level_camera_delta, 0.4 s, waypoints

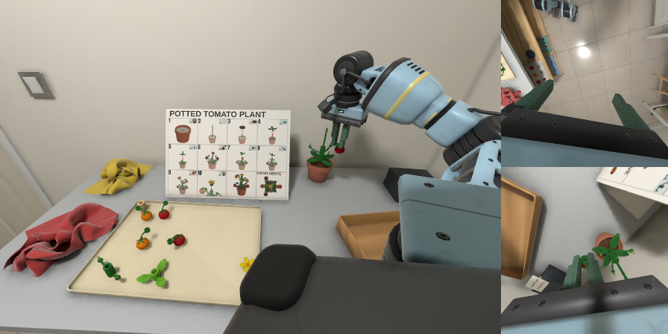R 267 266 568, 8 99 8, -70 0 71, 13. L -414 52 -242, 0 100 0, -50 0 -87, 110. Base. Head -60 32. Camera 465, 0 53 85, 100 0 0

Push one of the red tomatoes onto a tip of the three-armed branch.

R555502569501511499487 L499501500500500500500
